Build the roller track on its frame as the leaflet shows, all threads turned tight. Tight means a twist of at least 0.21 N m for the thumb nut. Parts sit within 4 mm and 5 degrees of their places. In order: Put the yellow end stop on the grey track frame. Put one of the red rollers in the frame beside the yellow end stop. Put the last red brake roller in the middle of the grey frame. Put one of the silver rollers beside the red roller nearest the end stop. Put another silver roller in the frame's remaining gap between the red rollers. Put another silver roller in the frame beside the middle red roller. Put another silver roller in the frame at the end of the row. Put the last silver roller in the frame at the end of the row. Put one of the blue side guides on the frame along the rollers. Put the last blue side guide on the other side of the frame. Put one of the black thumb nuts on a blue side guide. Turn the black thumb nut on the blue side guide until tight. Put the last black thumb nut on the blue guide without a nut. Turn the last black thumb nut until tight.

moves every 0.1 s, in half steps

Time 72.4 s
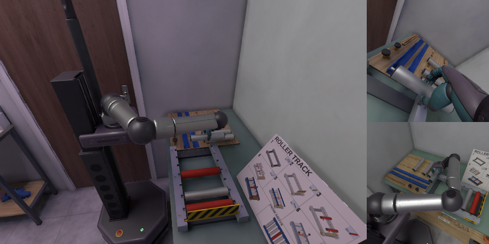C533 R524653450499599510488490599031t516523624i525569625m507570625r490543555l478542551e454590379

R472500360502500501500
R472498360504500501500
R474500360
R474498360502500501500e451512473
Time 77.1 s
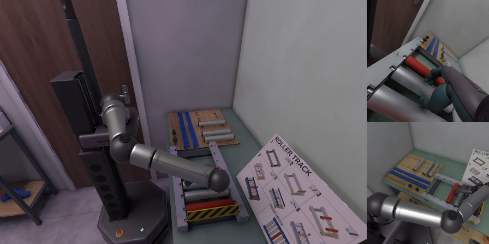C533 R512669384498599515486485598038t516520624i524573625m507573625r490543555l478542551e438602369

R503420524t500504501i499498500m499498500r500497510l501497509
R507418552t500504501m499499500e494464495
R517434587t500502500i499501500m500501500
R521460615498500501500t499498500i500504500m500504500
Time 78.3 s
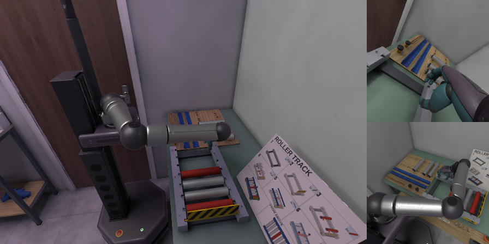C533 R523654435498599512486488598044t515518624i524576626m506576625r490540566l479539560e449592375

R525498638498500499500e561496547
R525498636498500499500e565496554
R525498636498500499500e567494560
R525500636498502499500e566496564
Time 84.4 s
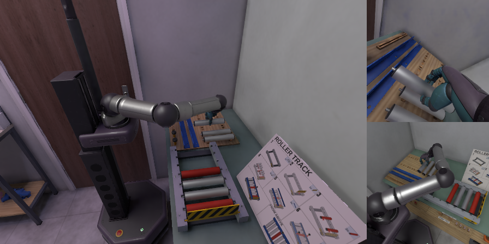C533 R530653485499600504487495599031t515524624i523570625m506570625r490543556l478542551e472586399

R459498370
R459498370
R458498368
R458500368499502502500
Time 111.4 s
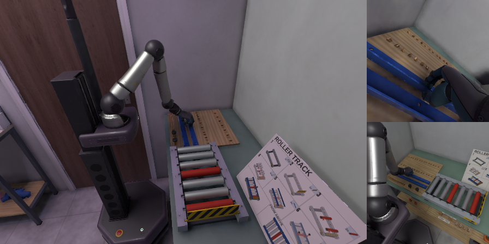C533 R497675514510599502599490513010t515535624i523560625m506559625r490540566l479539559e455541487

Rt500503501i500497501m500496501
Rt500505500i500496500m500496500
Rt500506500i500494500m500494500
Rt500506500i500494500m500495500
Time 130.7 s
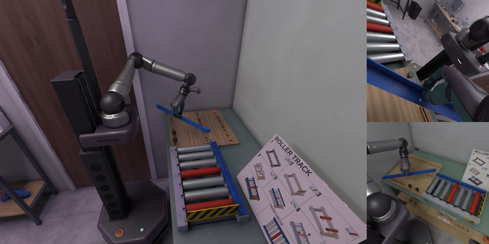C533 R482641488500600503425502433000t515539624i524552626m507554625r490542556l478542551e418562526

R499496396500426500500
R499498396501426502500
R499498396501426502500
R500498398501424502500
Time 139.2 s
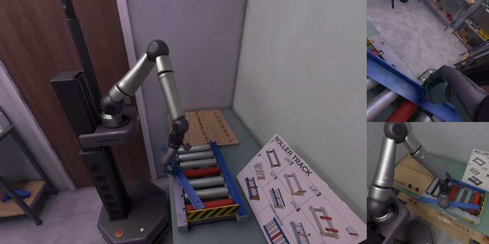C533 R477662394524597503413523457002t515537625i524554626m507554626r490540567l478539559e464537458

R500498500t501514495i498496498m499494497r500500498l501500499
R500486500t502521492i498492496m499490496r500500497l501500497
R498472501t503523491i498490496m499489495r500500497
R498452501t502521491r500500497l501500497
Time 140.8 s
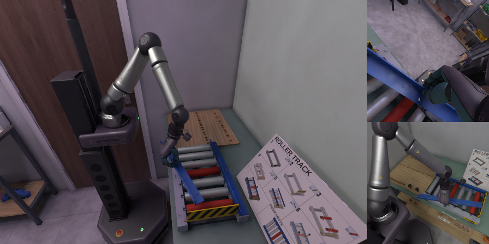C533 R477649394524597503413523457000t515540624i524554625m507553625r490541556l478541551e456530461

hold
hold
R500480500502498499500
R504462501502492499500
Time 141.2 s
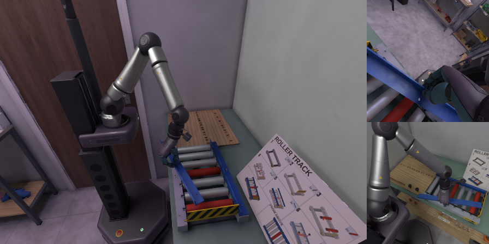C533 R478648395524597503413523457000t515540624i524554625m507553625r490543556l478541551e455530461

R519450501500476500500
R533452499501458502500
R546466499501444504500
R552482500502438506500
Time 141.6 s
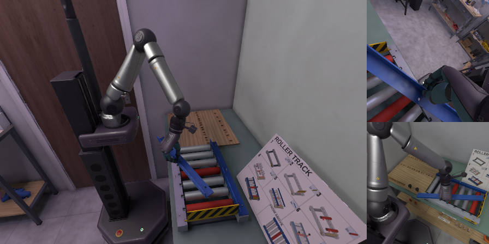C533 R482641395522597508422523441000t515540624i524554625m507553625r490543556l478541551e450526461

R552492502502434506500
R554496501499434504500
R554498501499432504500
R552498502499434504500
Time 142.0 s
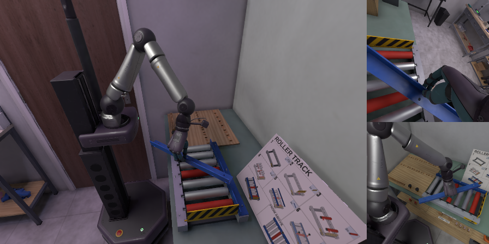C533 R491641395514598516449521416000t515540624i524554625m507553625r490543556l478541551e450526460

R551498502499434504500
R546498501497434505500
R538498502497432505500
R527498500497432505500
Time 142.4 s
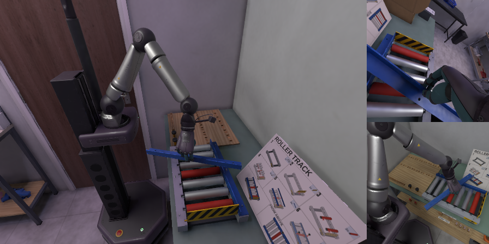C533 R499641396504598518483519403000t515540624i524554625m507553625r490543556l478541551e450525458

R517498501497432503500
R506498498497434503500
R496498499495434504500
R487498498495434504500
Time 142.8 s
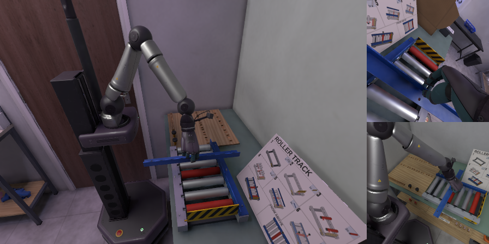C533 R500641396495599516521517404000t515540624i524554625m507553625r490543556l478541551e447523454

R479496498494434502500
R474496497496434501500
R472496498496434501500
R470498498494434502500
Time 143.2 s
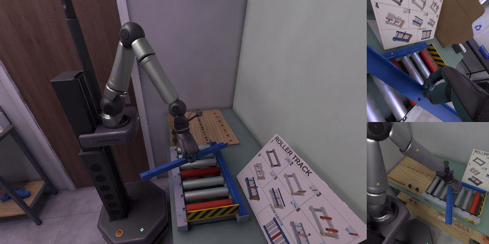C533 R497641395488599510555515418000t515540624i524554625m507553625r490543556l478541551e440519447

R470498498494434500500
R468498499494434500500
R470496498496436499500
R470496498496438499500
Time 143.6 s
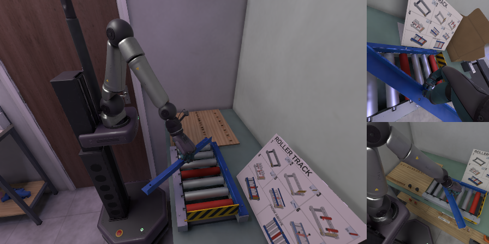C533 R492641395485599502582513444000t515540624i524554625m507553625r490543556l478541551e431516436

R472496498495442497500
R474496497495444497500
R474496497495446497500e423510412
R474496497497444497500e417516407
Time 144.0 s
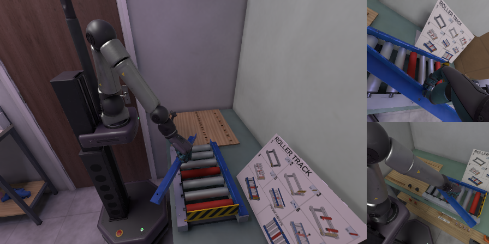C533 R488641394487599494596511473000t515540624i524554625m507553625r490543556l478541551e419516421

R472500498497442497500e412526403
R472516498496442495500
R474534497496446495500
R482548497497462497500
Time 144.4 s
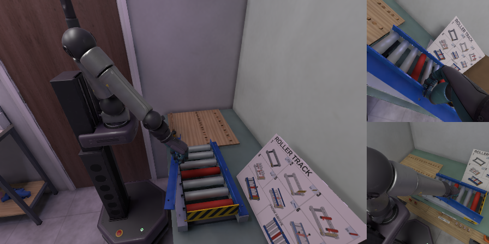C533 R483644393491599488599509504000t515540624i523554625m507553625r490543556l478541551e407521405

R489550499499478498500
R496536501
hold
hold
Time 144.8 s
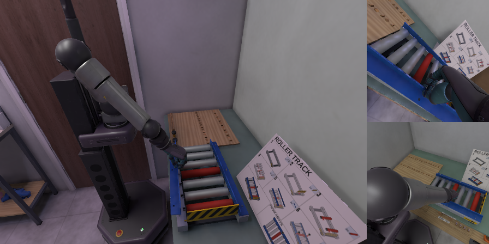C533 R482651393493599487599509514000t515540624i523554625m507553625r490543556l478541551e406527396

hold
hold
hold
hold
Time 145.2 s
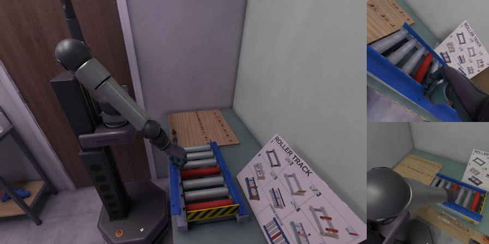C533 R482651393493599487599509514000t516540624i523554625m507553625r490543556l478541551e406527396

R501496502
hold
hold
R502506501498498501500
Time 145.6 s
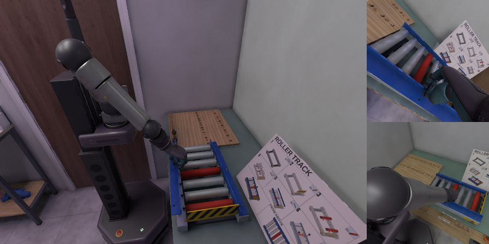C533 R482651393493599488599509514000t516540624i523554625m507553625r490543556l478541551e407527396

R507516502498494501500
R511524501501494502500
R513528501504496501500
R510528499
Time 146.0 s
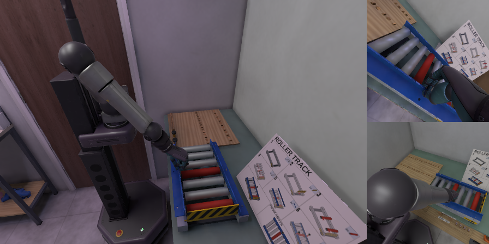C533 R484655393493599488598509517000t515540624i523554625m507553625r490543556l478541551e410529393

R506526500
R505520503502498499500
R506514505500496500500
R502512501502498501500t501520492m498489494
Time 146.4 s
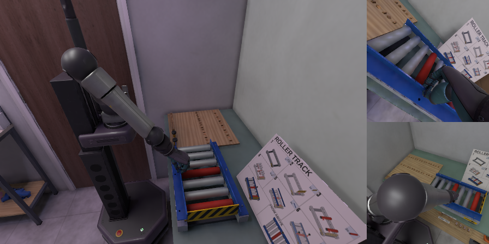C533 R485659393493599489598509518000t515540624i523554625m507553625r490543556l478541551e412533390

R500510500504500501500
R497508497504502501500
R495506497504504501500
R493504498
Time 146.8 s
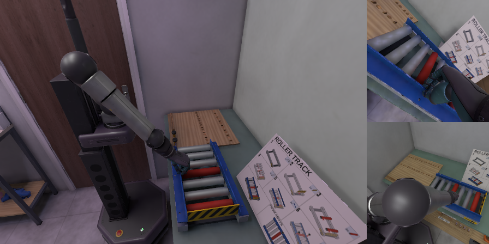C533 R485661393493599491598509518000t515539624i523554625m505553625r490543556l478541551e412535388

R493504498504504501500
R498506499504500501500
R504506501504498501500
R504508501
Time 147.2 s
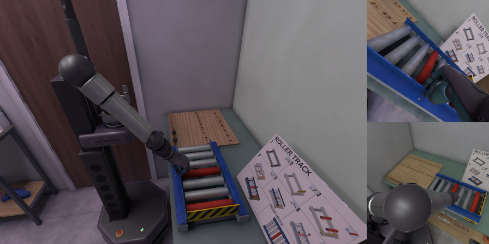C533 R485662393492599494598509517000t515539624i523553625m505553625r490543556l478541551e411537386

R502506501
hold
hold
hold
R498498501
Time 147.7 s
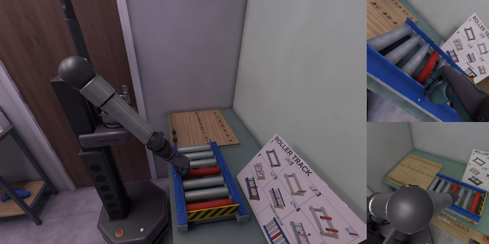C533 R485663393492600495598509518000t515539624i523553625m505553625r490543556l478541551e411538385

hold
hold
R501498502
R498498501t501521491m501490495
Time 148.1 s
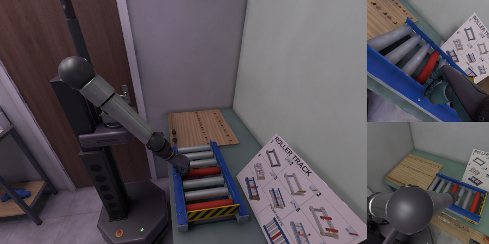C533 R485663393492600495598509518000t515539624i523553625m505553625r490543556l478541551e411538385

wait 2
R499498502
hold
R501500502t500511496i499495498m499495497
R501502502t500501500i499500500m500499500
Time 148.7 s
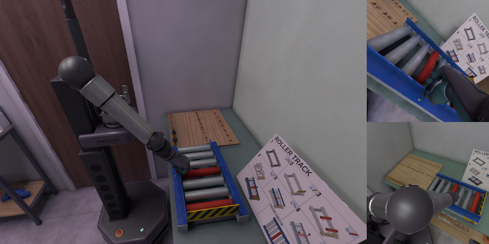C533 R485663393492600495598509518000t515538625i523553625m507553625r490543556l478541551e411537385

R500502500502500499500t500498500i500502500m500502500
R498502501t500497500i500505500m500505500
R498502501t500492499i501510500m500511500r500499502l500499501
Ri500508500r501497503l501497503
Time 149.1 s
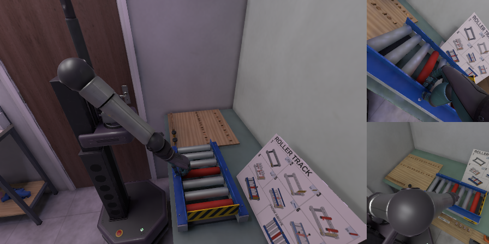C533 R485663392492600495598509518013t515532624i523559624m507561625r490542557l478541552e411538384

Rt500496500i501507501m499505500r500498506l501498505
Rr500499504
Ri501505501l500500502
Rr500500502l500500502
R499490502
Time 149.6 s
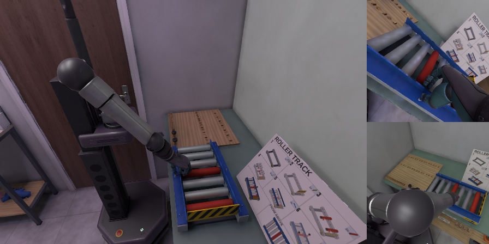C533 R485663392492600495598509518018t515530625i524562625m506564625r490540562l478539556e410538384

R499472502i500505502r500500502
R501448510t500488500i500515501m500512500r500500502l501500502
R502424529500504500500t500487500i500512500m500513500r500500502
R506424559499508498500i500507499r500500502
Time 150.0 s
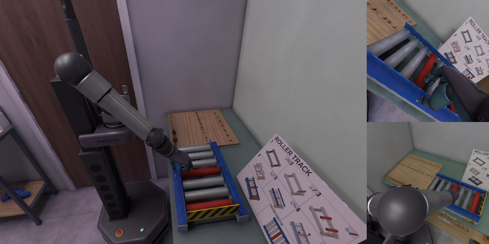C533 R486656394492600495598509517038t515521625i524576626m506573625r490540565l479539559e408534388

R508442593499512498500
R511466619501516498500t500498500
R513484633501518498500
R515494637501518498500
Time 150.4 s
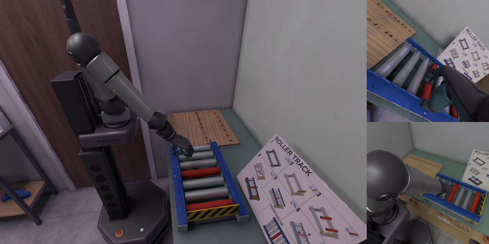C533 R487649408493600496599508511045t515517625i524577625m506577625r490540566l479539559e415522405

R514496635501518496500e577460630
R513498633501518496500e565470625
R513498632501518496500e554480616
R511498632501518498500e545488606
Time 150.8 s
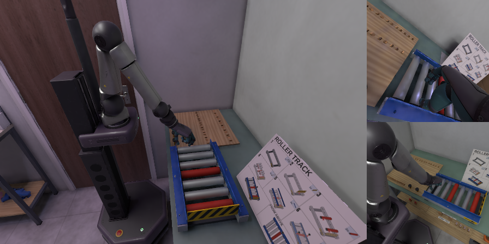C533 R490648433495600498600505499045t515517625i524577625m506577625r490540566l479539559e427517426

R511500632501518498500e539494599
R509500633499518498500e534498596
R506500636499518498500e529502594
R496500638501518498500
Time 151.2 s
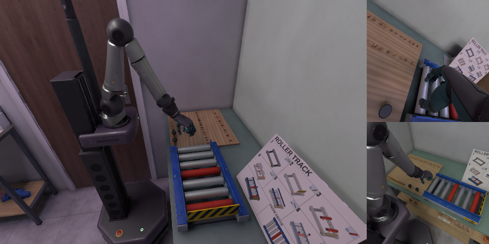C533 R493648455496600498599503489045t515517625i524577625m506577625r490540566l479539559e433516442

R477502638501520498500
R454506630501522496500
R424510613501522496500
R408518591501520496500
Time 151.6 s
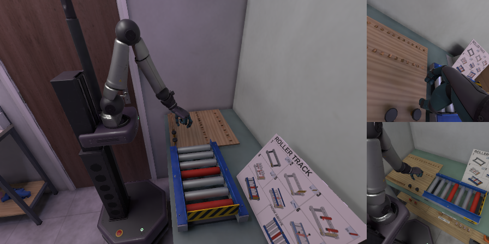C533 R487649477499600499597501477045t515517625i524577625m506577625r490540566l479539559e436517453

R407542566501516498500
R422562545499512498500
R449568527500508500500
R474558512
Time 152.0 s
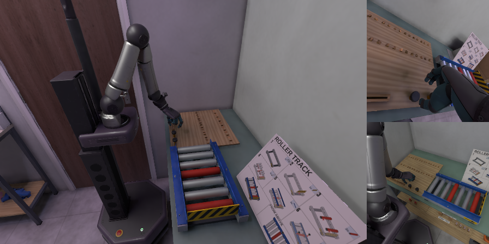C533 R474658487500600499595500469045t515517625i524577625m506577625r490540566l479539559e445523464

R490538503
R496518499
hold
hold
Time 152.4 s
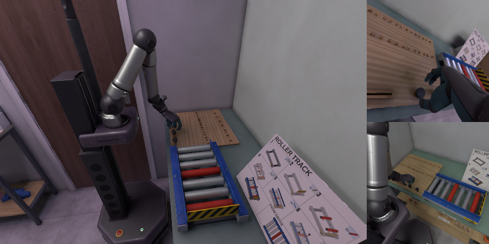C533 R473662488500600499595500469045t515517625i524577625m506577625r490540566l479539559e450527467

hold
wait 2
R498498494
hold
hold
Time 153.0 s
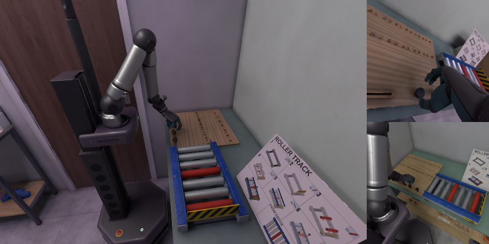C533 R473662487500600499595500469045t515517625i524577625m506577625r490540566l479539559e450527467

hold
hold
R497516497502500499500t500503500i500499500m500499500
R495532497t501509499i500496500m500496500r500500499l500500499
R495544497t500505500i500498500m500498500r499500500l500501500
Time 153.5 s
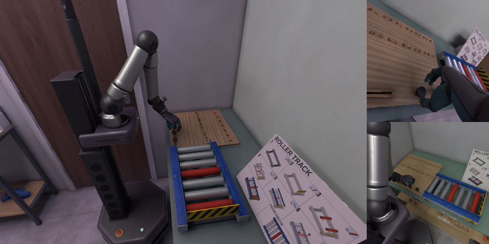C533 R473664487500600500595500469040t515520624i524575625m506575625r490540566l479539559e452529468

R498544499t501510498i499495499m500495499r500500498l500501499
R498532499t500503500i500495500m500495500r500500501l500500501
R498518499t500502500
Rt499496501i500497501m500496501
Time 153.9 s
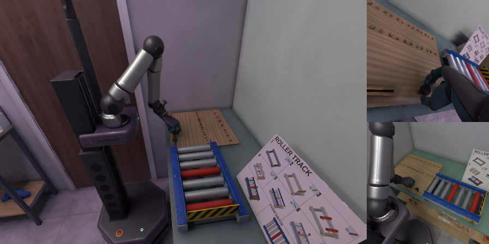C533 R472671487500600500595500469029t516525624i524570625m506569625r490540566l479539560e458535471

Ri500495500m500495500
R499500498i500494500m500495500
Ri500494500m500494500
Rt500504499i500498499m500499499
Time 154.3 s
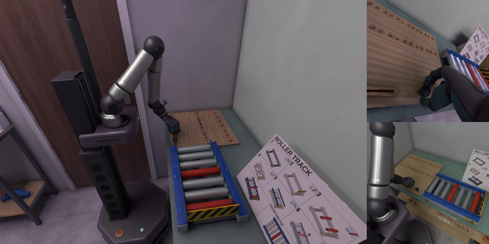C533 R473671487500600500595500469028t515522625i524564626m506564626r490540566l479539560e458535471

R498498499t501517496i499494498m500495497r500500498l500500498
R498484499t503528492i498489496m499490495r500500497l501500497
R498466499t503532489i498485495m499486494r500500497
R499440498t503530490r500500497l501501497
